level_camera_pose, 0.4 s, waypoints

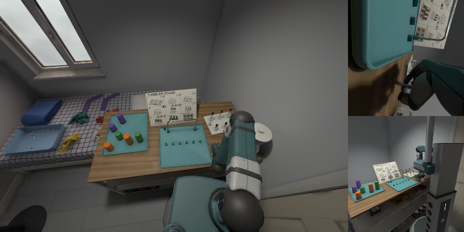R 358 933 403, 70 59 39, -42 -10 90, 0, tips 18 33 106, 19 54 108, 6 44 67. Base. Camera 959, 0 79 61, 100 0 0
R589733351570559539458490590000t500500500i500500500m500500500 B500500500

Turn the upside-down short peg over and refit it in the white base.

R589734351570559539458490590000t500501500i500498499m500500499
